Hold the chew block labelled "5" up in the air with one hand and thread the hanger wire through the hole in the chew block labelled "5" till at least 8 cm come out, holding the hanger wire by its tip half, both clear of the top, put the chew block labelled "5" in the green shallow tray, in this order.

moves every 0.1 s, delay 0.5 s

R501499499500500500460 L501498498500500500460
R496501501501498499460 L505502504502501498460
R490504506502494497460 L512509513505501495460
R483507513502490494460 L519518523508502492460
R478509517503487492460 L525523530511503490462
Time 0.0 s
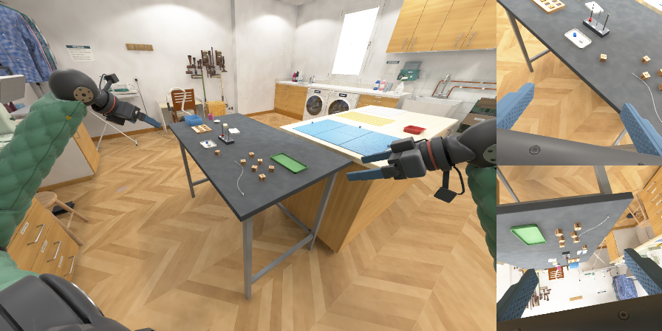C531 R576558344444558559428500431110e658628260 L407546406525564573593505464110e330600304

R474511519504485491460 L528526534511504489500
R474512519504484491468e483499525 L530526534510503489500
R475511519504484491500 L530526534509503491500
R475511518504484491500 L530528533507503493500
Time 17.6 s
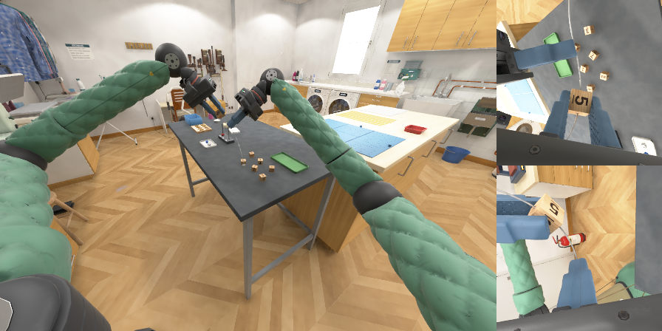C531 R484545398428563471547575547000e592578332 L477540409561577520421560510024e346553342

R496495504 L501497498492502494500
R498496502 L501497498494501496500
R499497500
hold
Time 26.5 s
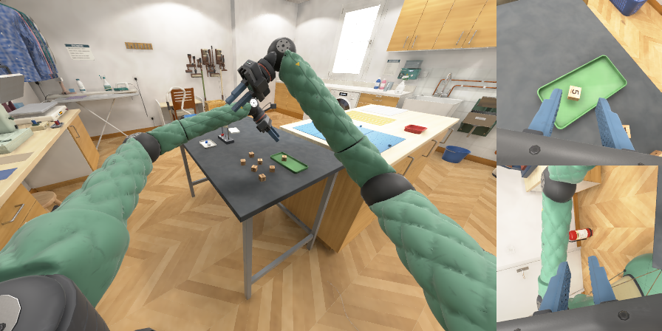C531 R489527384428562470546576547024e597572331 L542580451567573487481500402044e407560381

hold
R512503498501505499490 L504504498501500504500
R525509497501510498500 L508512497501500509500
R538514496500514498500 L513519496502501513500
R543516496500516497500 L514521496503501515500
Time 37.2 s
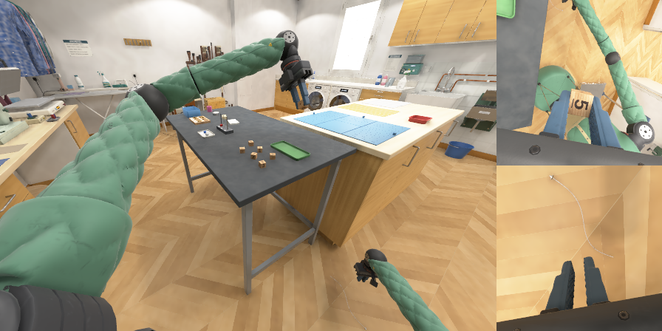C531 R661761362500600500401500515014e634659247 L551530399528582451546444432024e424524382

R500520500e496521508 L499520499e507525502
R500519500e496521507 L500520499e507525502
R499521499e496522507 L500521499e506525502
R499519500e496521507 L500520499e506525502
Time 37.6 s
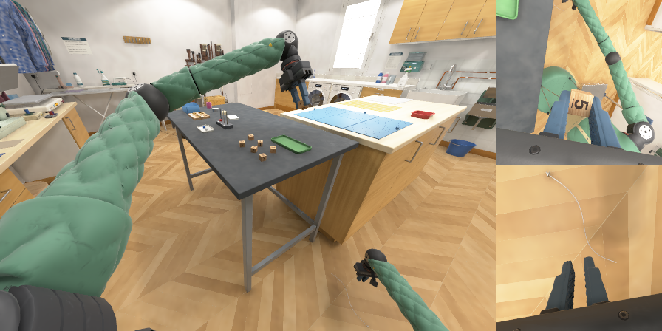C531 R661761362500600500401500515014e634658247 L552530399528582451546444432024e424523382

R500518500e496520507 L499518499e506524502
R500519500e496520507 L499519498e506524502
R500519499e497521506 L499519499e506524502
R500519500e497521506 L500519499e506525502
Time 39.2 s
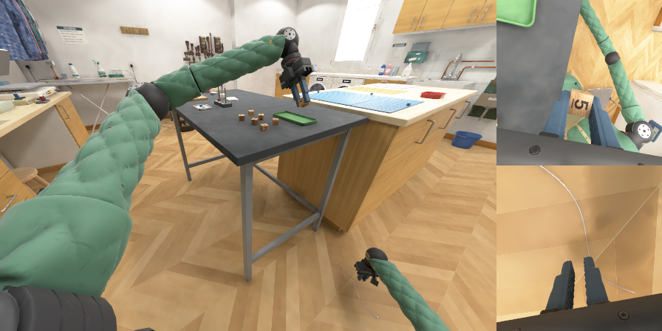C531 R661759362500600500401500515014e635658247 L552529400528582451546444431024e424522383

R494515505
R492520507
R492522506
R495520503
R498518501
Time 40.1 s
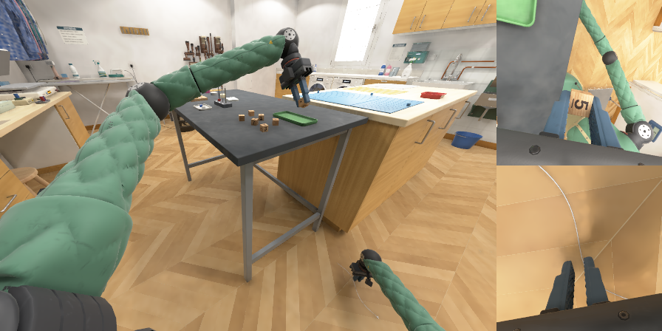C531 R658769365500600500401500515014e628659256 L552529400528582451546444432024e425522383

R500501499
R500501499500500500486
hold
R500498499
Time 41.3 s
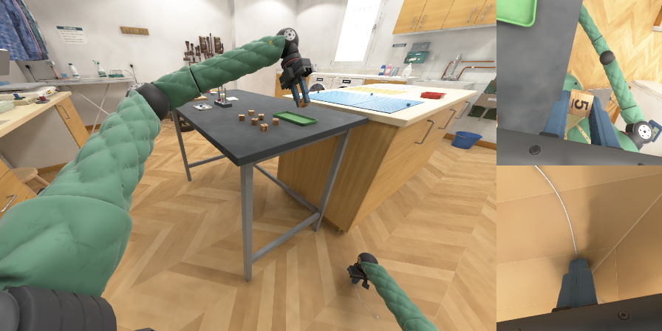C531 R658775365500600500401500515008e626659259 L552529400528582451546444432024e425522383

hold
R500495499
R500491499
R501484499
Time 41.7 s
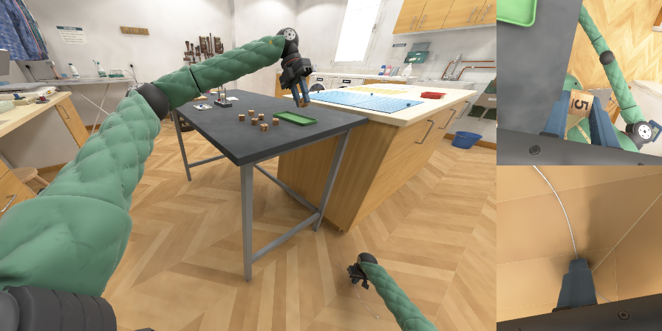C531 R658775365500600500401500515000e626658259 L552529400528582451546444432024e424522383

R501475499
R505469495
R510466488
R516466482
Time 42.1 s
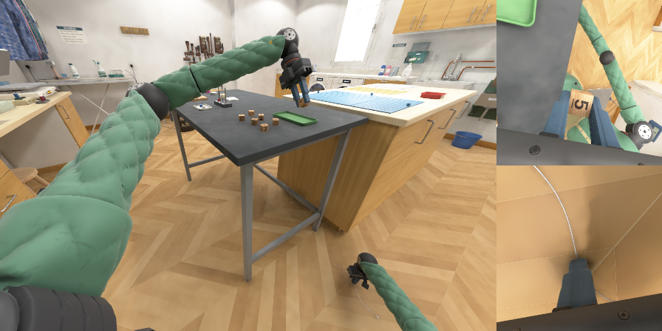C531 R658774365500600500401500515000e627659258 L552529400528582451546444432024e424522383

R518468479
R517467480e517496475
R516466480e515495477
R511466486
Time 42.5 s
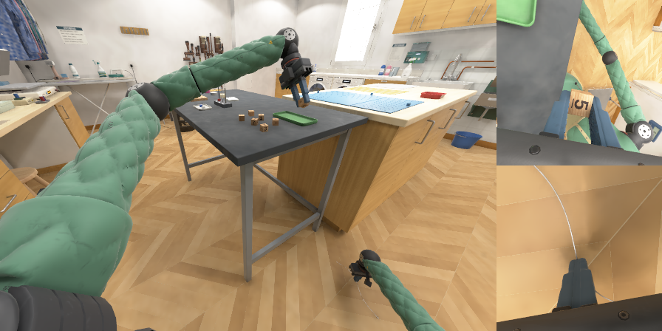C531 R659764364500600500401500515000e634658249 L552529400528582451546443432024e424522383

R506466493
R501469498
R501473500
R500480500
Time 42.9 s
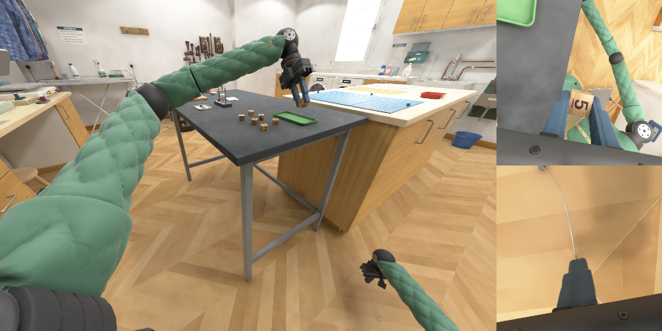C531 R667748354500600500401500515000e643655236 L552529400528582451546444432024e424522383

R500486500
R500491499
hold
hold
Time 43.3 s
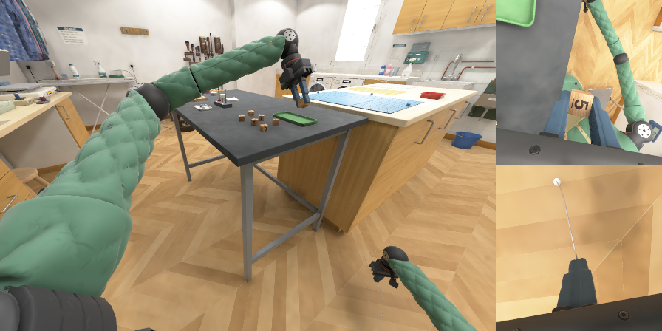C531 R669737352500600500401500515000e648652231 L552529400528582451546444432024e424523383

hold
hold
hold
R499498501
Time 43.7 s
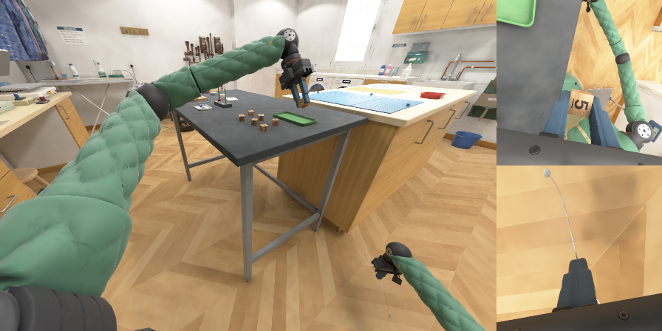C531 R669732352500600500401500515000e649651230 L552529400528582451546444432024e424523383

hold
hold
hold
hold
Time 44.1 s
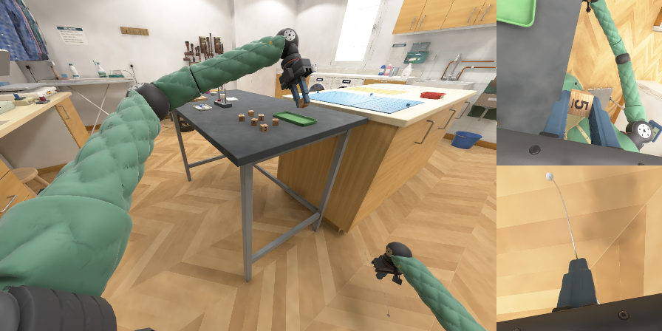C531 R669732352500600500401500515000e649651230 L552529400528582451546444432024e424523383

hold
R499492500500499500500
R498484500500498500500
R497472501501496500500
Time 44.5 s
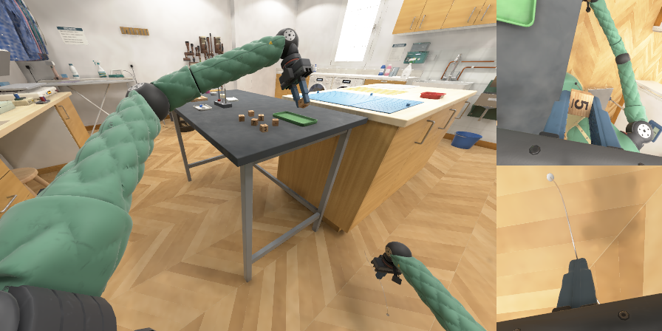C531 R668732353500600500401500515000e649651231 L552529400528582451546444432024e424523383

R495463502501494500500e507494500
R495453503500493499500e509491501
R494448503499491498500e511488503
R494443504499490497500e513485505
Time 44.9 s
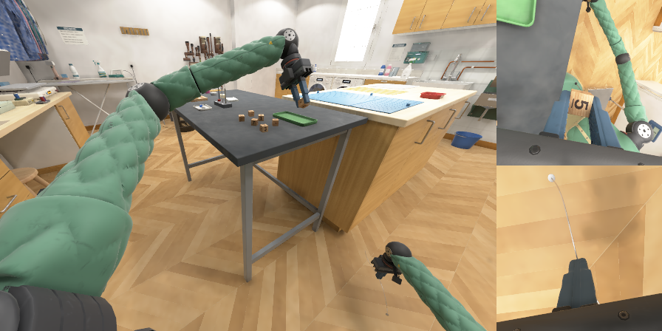C531 R668731353500600500401500514000e650650230 L552529400528582451546444432024e424523383

R494443503500488496500e513484505
R493443503500485496500
R493443503500483495500
R493444503500482494500
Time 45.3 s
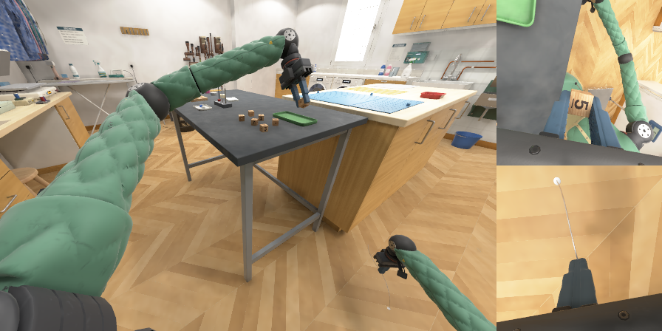C531 R666712354501600500400501503000e655646228 L552529400528582451546444432024e424522383

R494443504501482493500
R494445504502483493500e511482507
R494445503502483493500e510483506
R493445503503482492500e511481505
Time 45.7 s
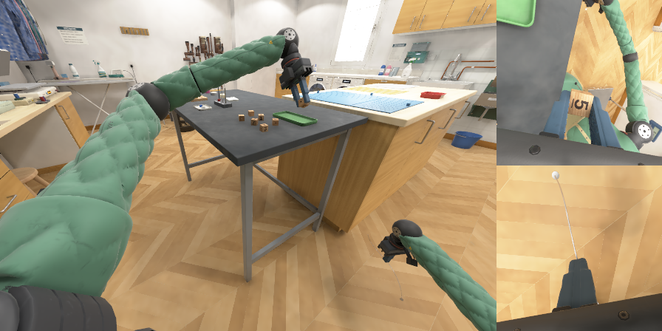C531 R663689355508600501402508482000e662638228 L552529400528583451546444431024e424523383

R493446503503482492500e511480505
R493448503504483492500
R493447504505483493500
R492448503505484493500
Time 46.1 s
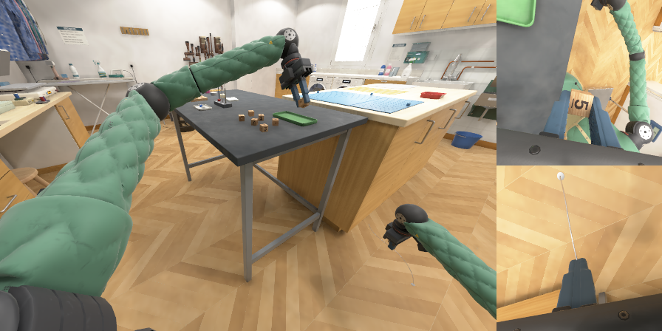C531 R661668357516598506409517461000e668629229 L552529400528582451546444432024e424523383

R492448503506483493500
R491448504506483493500
R491448503507483493500e507485501
R490449504507483494500
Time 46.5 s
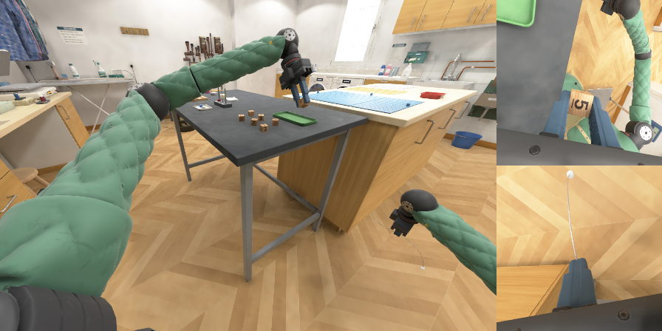C531 R658644358526595518428531439000e674619229 L552529400528582451546444432024e424523383

R491449504508483495500
R490449504508484495500
R489449503508483495500
R490450504508483496500
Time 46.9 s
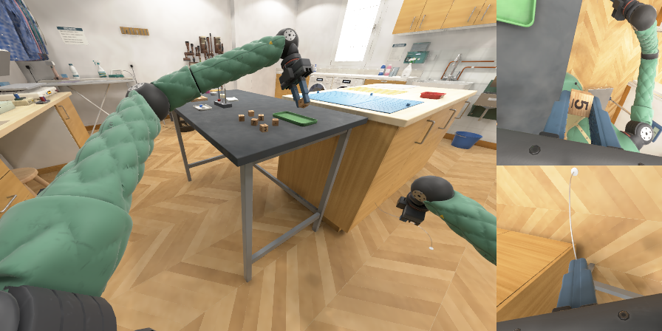C531 R655625360529590531446542428000e678611228 L552529400528582451546444432024e424523383

R490447504509483497500
R489448504508483498500e503490503
R488448504508482498500e502491505
R487448505508482498500
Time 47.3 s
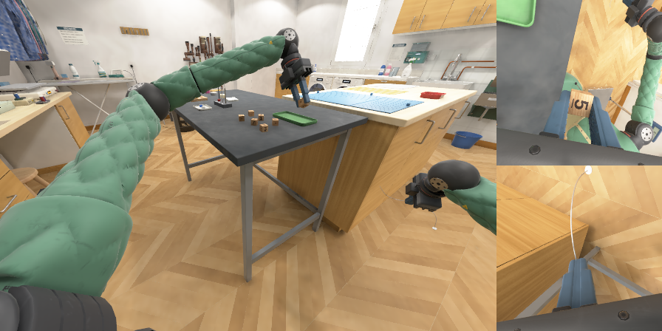C531 R651604362527584548468555422000e682603227 L552529400528583451546444432024e424523383

R487447506508482499500 L498498500
R485447508508482499500 L497495502497497501500
R483446509507482500500 L497491504493493502500
R480447511506481500500 L496487506490490503500
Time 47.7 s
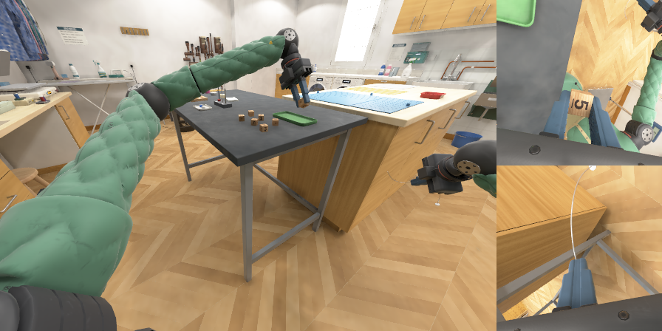C531 R647580364514575564493566425000e684597227 L552529400528583451546444431024e424523383

R478448513506481501500 L495485508488488504500
R477450515505481501500 L495484509487487504500
R475451517504481501500e488491544 L495484509487487504500
R473453520503482501500e484489550 L495484509488487504500
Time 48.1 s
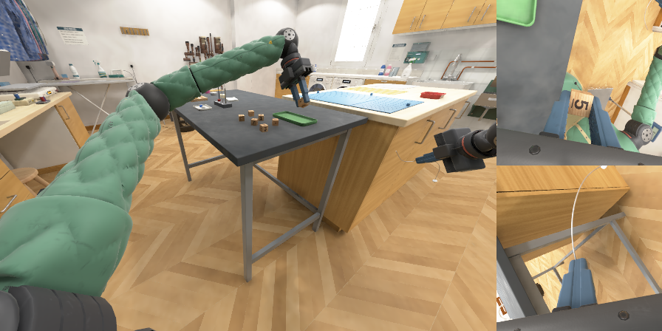C531 R642561367500568573511573432000e685591232 L551528400528581449549442435024e424522383

R471456524502482501500e481485554 L495483509487487504500
R469461528501482500500e478484555 L495483509487487504500
R469466533500482500500 L495484509487487504500
R469472536500482500500 L495483509487487503500
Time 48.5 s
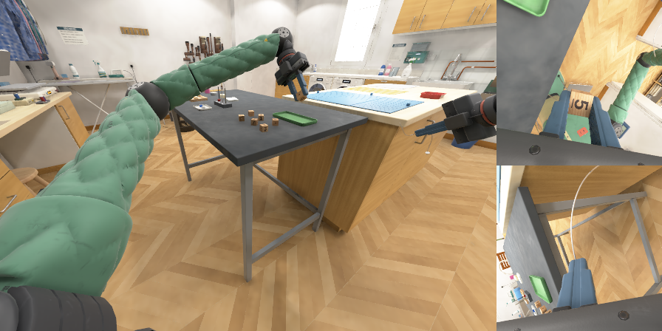C531 R632538374475562574530578445000e682586246 L550521405534572440564435458024e424522383

R469477539501482500500 L495483509487487503500
R470483542501483500500 L496483510487487504500
R471487543501483500500 L496483510488487504500
R471490542500483500500 L497485508489489504500
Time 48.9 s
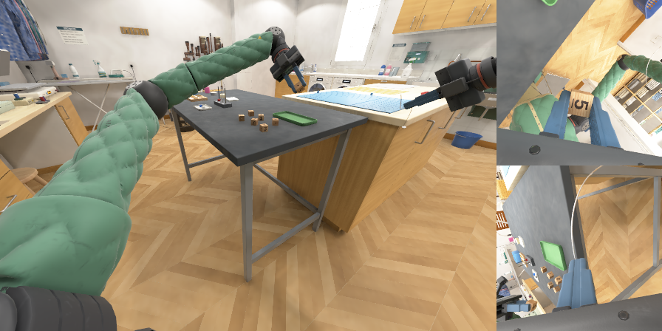C531 R621523384459561567541579454000e674578268 L549516408541564435573434481024e423521382

R471491542500484500500 L497487506491490503500
R471492543501488500500 L499490504493493502500
R471495543501493500500 L499492502495495501500
R470496544500495500500 L500495501497497501500
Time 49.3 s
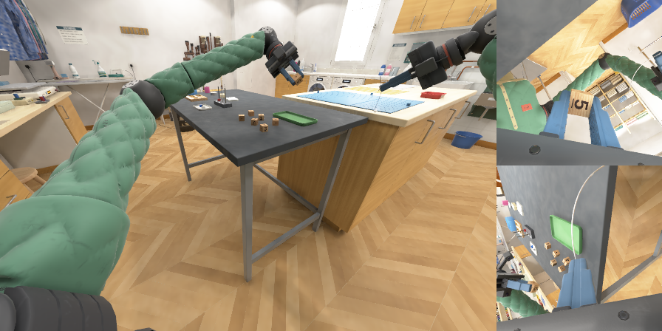C531 R609515401442561554552579466000e661569289 L547509413550554433578438508024e421520381

R471496542500496500500e455479534 L500496500498498501500e509503503
R472497539501497499500 Le507501501
R475498535501497499500
R479497530501498500500
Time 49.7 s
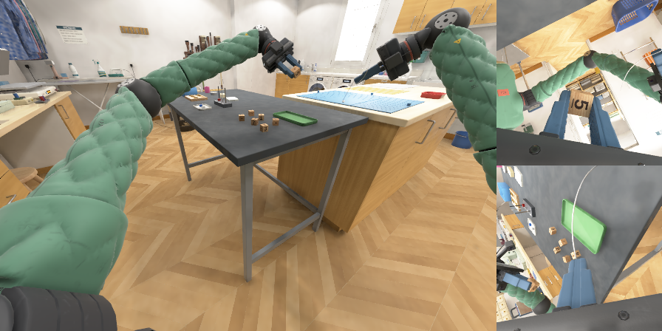C531 R597512420432561540558579478000e646560306 L546505416557548433578443525024e419520380

R482498526501498500500
R486499521501499500500
R487498517500499500500
R491498512500499500500
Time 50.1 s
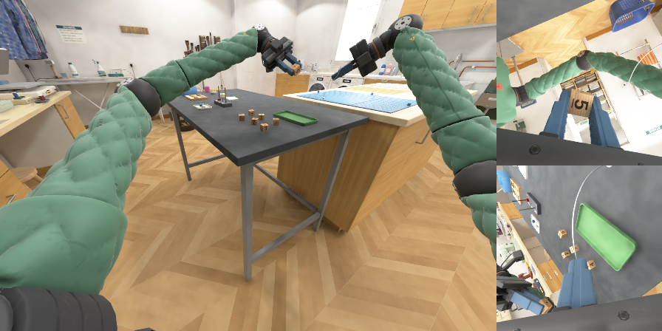C531 R585511438429561535559578482000e629550318 L546504416558547433578445529024e419519380

R494498508
R497498503
R500499500
hold
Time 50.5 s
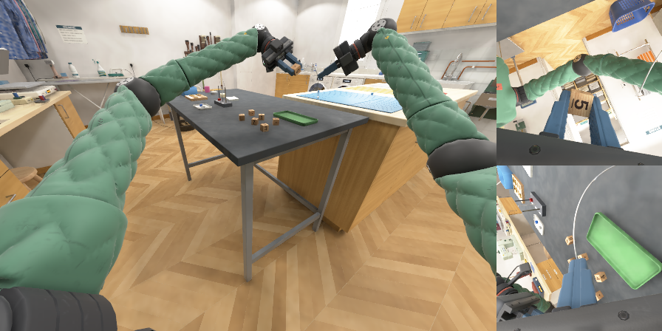C531 R577511449428561533560579485000e618542324 L546504416558547433578445529024e419519380

hold
hold
R500498498
R500498497
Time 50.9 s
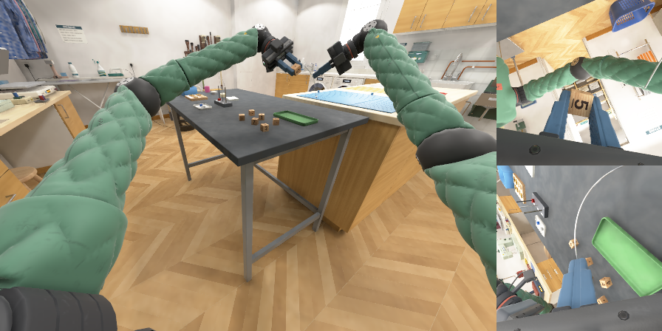C531 R575511453428561532560579485000e614539325 L546503416558547433578445529024e419519380

R501498496
hold
L501498498
hold
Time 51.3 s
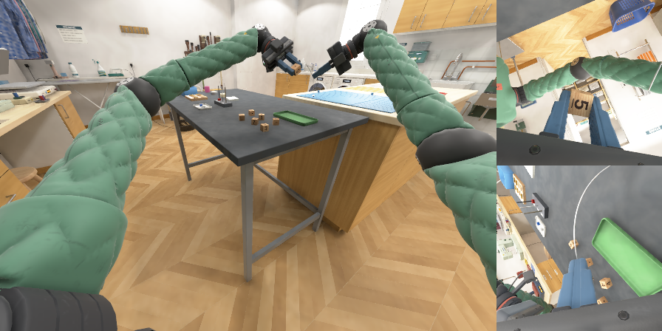C531 R575511453428561532560579485000e614539325 L546503416558547433578445529024e419519380

hold
hold
hold
hold
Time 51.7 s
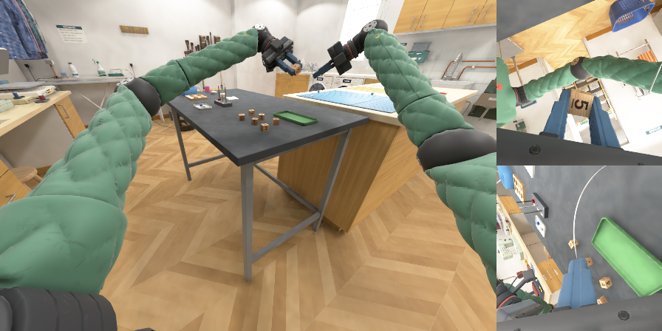C531 R575511453428561532560579485000e615540325 L546503416558547433578445529024e419519380

hold
hold
L506493503500502496500
L512487508499505492500
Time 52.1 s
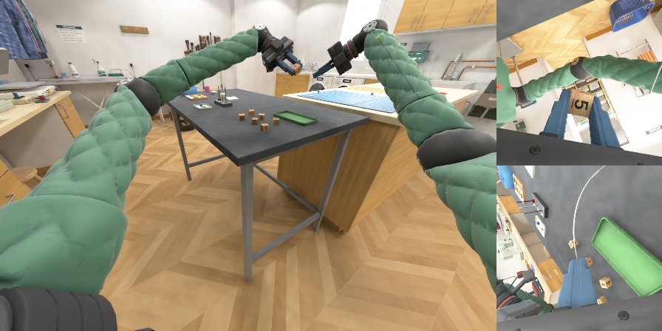C531 R575511453428561532560579485000e615540325 L546503416558547433578445529024e419519380

L517484513498507489500
L518481515498508487500
R500498498 L516483512499507489500
L512486508499506491500
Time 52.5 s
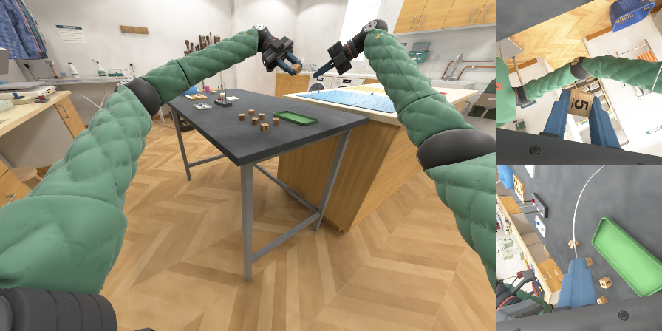C531 R575511453428561532560579485000e615540325 L547503416558547433578444529024e421519380

L508489505499504494500
L505492502499502496500
L503496500500501498500
R500498498 L502498499
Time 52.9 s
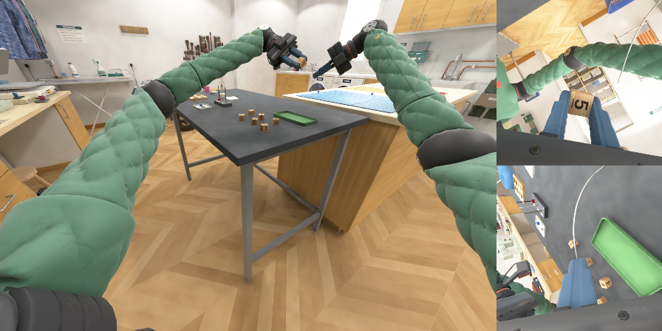C532 R575511453428561532560579485000e615540325 L553497422557535426571433522024e435521383

L502498499
L501498499500500500500
hold
hold
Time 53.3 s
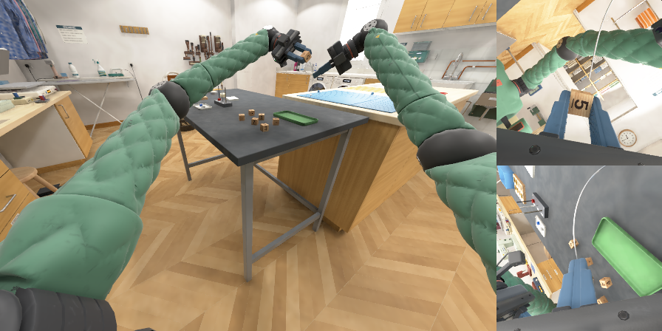C531 R575511452428561532560579485000e615540325 L556493425556530423566427520024e441522383

L504500499500499501500
L507501499501498502500
R501499498 L507501499501498503500
L505500499501498502500
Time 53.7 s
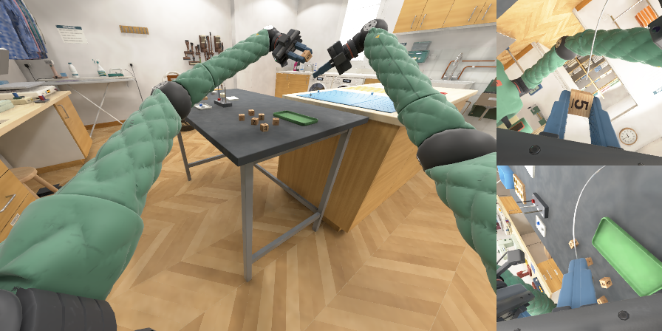C531 R575511453428561532560579485000e615540325 L557493425556530422566427519024e442522383

L503501499
R500498498 L502501499
L502501500
L503501500
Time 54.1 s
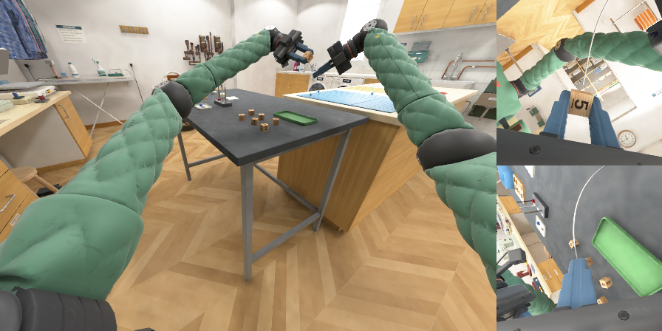C532 R575511453428561532560579485000e615540325 L559494425556532424567429520024e443521383

L503501500
L503501499
L504502499
L504502500
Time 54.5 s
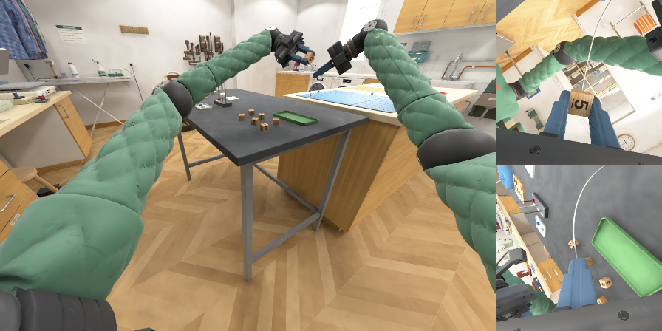C531 R575511453428561532560579485000e615540325 L560495426557532424567429520024e444521383

hold
L501499498
hold
hold
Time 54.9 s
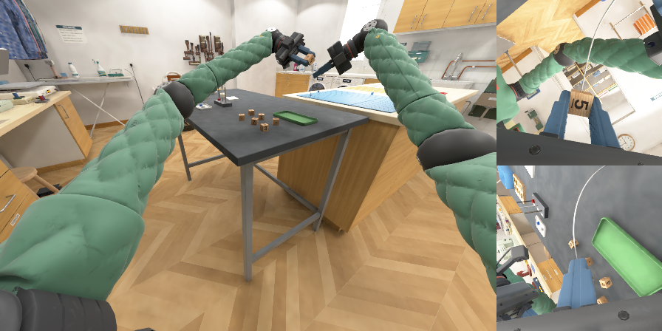C531 R575511453428561532560579485000e615540325 L561496426557532424567429520024e445522383

R498496497 L501499498501500501500
R496494495 L501499498501500502500
R495491494 L500498498503499504500
R494490493 L500498498506497505500e508490498
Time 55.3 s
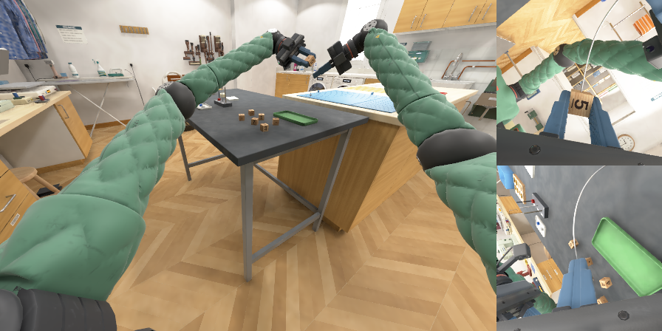C531 R575511453428561532560579485000e615540325 L561497426557532424567429520024e445522383

R492488492501499501500 L500498498509494505500
R492488491 L500499499512492506500
R493488490500500501500 L500499500513491506500
R493488489 L501499499514492506500
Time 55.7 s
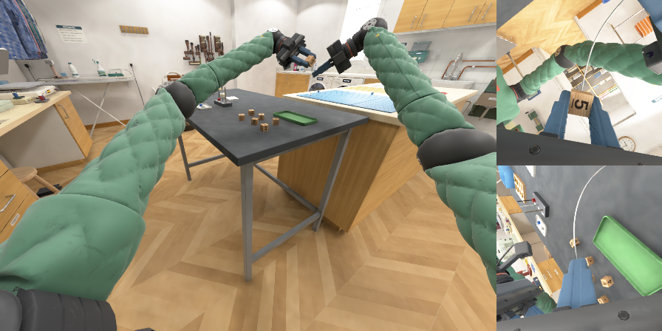C532 R573509452428561532560579485000e615539325 L561497426556535425569431520024e446520383

R494488489500500501500 L501499499514492505500
R494489488 L501499499515493503500
R495490488501500501500 L500499499515494502500
R494490487 L501499499515495501500
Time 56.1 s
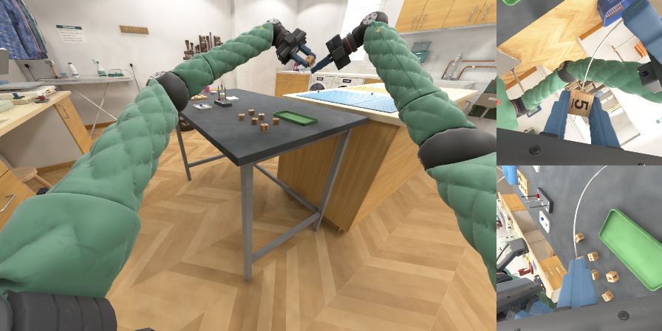C531 R570504448427560532559579486000e615539324 L561497427560552440573434516024e440513381

R494491487 L501498499516496500500
R494491486500500501500 L500499499516497499500
R495492485 L500499499516498497500
R496493485 L501499499516498495500
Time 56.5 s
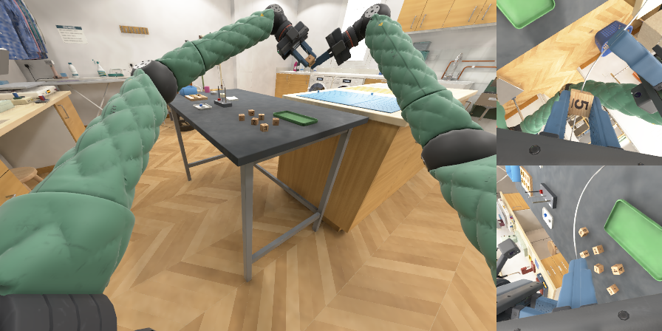C531 R567501445427560532559580486000e618540324 L562498427562565456575434510024e434507378

R496494487e498507502 L501498499515498494500e487503499
R496496489 L501498499513499494500
R497497491 L500498499510499496500
R499498493 L501499499507500497500
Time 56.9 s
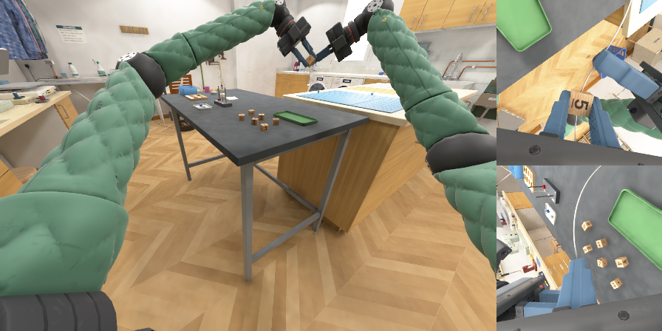C531 R564497439426559533558580486000e620542323 L562498427566571477572431496024e427504376

hold
hold
hold
hold
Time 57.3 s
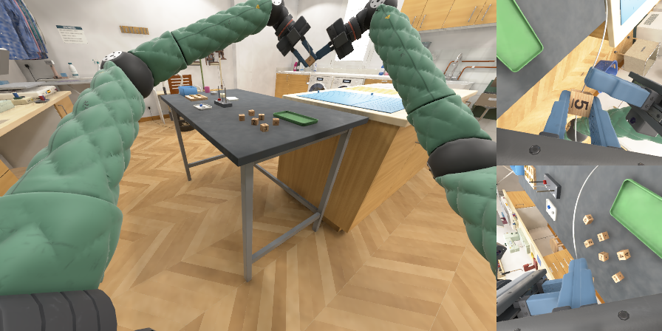C531 R563497436426559533558580486000e622544322 L562498428572569489568428486024e420504375

hold
hold
hold
R501500499 L501501499
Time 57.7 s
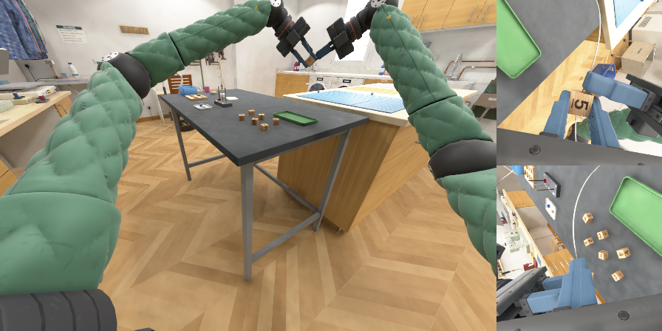C531 R563497435426559533558580486000e622545322 L562498428573568491567427484024e418505375

R501503500 L501503500
R501508502 L501507502
R501511504 L501511504
R502514505 L502515506
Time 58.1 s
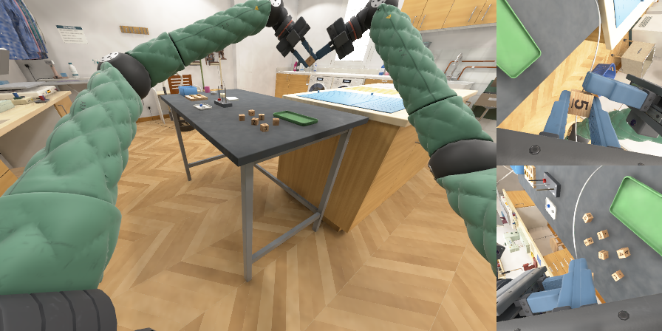C531 R563497435426559533558580486000e622545322 L562498428573568491567427484024e418505375

R503516506 L502517506
R503519507 L503519507
R502521507 L503520507
R502520507 L503521508
